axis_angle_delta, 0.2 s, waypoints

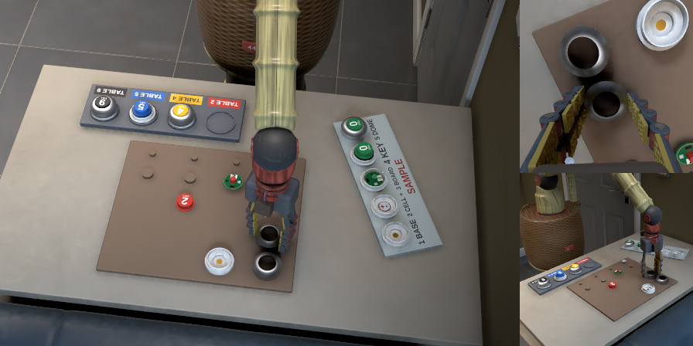R 738 133 33, -1 0 -100, -23 -97 0, 56. Base. Camera 1612 243 1426, -59 -9 -80, -18 98 2

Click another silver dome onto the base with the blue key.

position: 0.0 0.0 0.6; rotation: 0.13 -0.09 -0.99 0.5; gripper: 4.4
base: 0.1 0.0 0.0
